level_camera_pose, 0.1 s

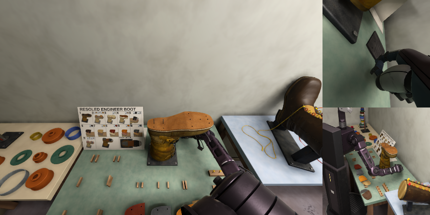R 155 664 454, -6 91 41, -94 -20 29, 0, tips 28 66 80, 24 93 102, 5 34 54, -8 31 49, -18 31 46. Base. Camera 683, 0 65 76, 100 0 0
R539666363494591541406480529000t500500500i500500500m500500500r500500500l500500500 B500500500

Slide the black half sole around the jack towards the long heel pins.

R529666368t500501500m500499500
